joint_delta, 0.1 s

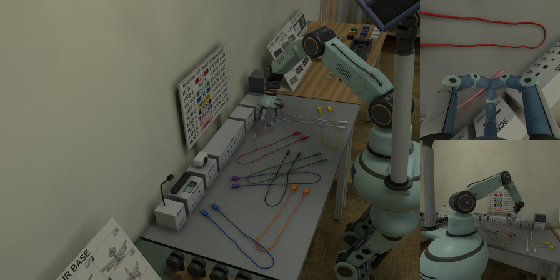R joints 28 52 78 29 57 -72, 528 -183 868, 4 39 -92, 90 39 20, 1, tips 0 -8 132, 7 4 128, -7 7 133. Torso joints 303. Base. Camera -65 1486 1977, 40 -73 -55, -90 -42 -9

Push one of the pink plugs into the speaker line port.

R524471521511480561499t500506495i497498498m509492491 B500500500
